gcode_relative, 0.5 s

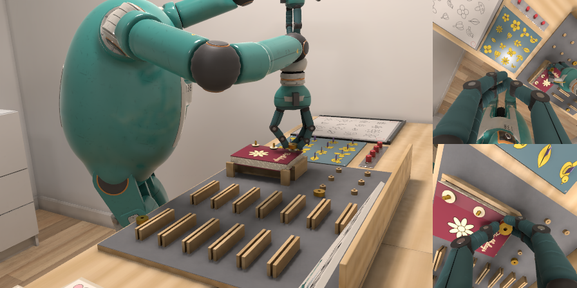R 413 -258 88, 0 0 -100, 100 1 0, 11, tips 0 -17 145, 12 6 145, -12 16 147. L 468 -17 336, 0 0 -100, -1 -100 0, 0, tips 0 5 144, 12 -4 147, -12 -4 147. Base. Camera 208 -1293 375, 1 97 -26, 100 -2 -5

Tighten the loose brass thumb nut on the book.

T1 G91 G1 X0.9 Y0.0 Z0.2 A0.2 B-0.4 C-64.0 S0.0
T1 M100 (index) 0.0 0.7 1.0
